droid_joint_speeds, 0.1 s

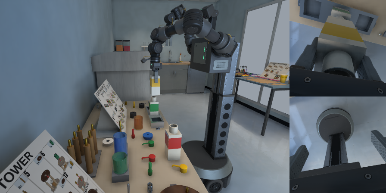R joints 161 16 -121 118 -49 57 -166, 367 -123 525, 0 0 -100, 0 -100 0, 110. L joints 115 27 -119 94 -72 21 -24, 562 247 284, 0 1 -100, 2 -100 -1, 58. Torso joints 803. Base. Camera 772 1276 486, -13 -95 -29, -99 14 -1

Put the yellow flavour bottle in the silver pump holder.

[-0.03, -0.02, 0.00, 0.00, 0.01, -0.02, 0.02, 0.00, -0.25, -0.48, 0.01, -0.22, 0.20, -0.05, 0.20, 0.56, 0.009, 0.000, 0.000, 0.00]
